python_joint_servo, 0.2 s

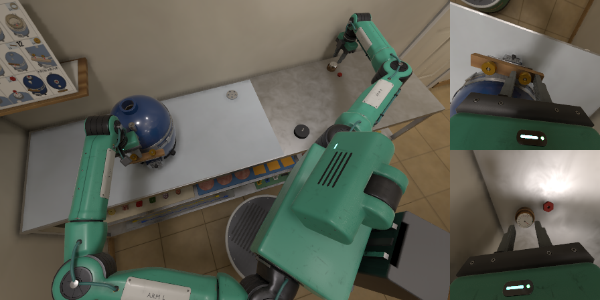R joints 92 104 -99 50 -86 85 -103, 202 -954 80, 1 0 -100, -76 65 0, 40. L joints 102 26 -93 80 -80 94 21, 665 118 221, 0 1 -100, 55 83 1, 37. Torso joints 579. Base. Camera 209 183 940, 23 -34 -91, -84 -54 -1
right.servo_j([1.613, 1.807, -1.723, 0.870, -1.496, 1.475, -1.804])
right.gripper.move(0.040)
left.servo_j([1.777, 0.453, -1.626, 1.403, -1.401, 1.640, 0.363])
left.gripper.move(0.037)
torso.move(0.579)
base.move(0.000, 0.000, 0.000)

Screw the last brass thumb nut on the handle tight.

right.servo_j([1.613, 1.807, -1.721, 0.871, -1.497, 1.477, -1.803])
left.servo_j([1.793, 0.455, -1.650, 1.405, -1.381, 1.621, 0.814])
